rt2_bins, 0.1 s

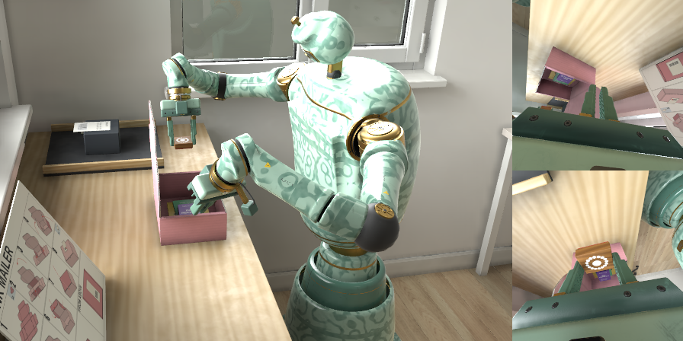R 454 -235 135, 5 40 -92, -99 13 1, 51. L 528 212 174, 28 -52 -81, 94 34 10, 9. Base. Camera 828 1313 839, -33 -83 -45, -94 35 4

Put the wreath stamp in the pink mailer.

0 130 146 128 128 128 128 162 134 127 130 125 121 116 233 128 128 128
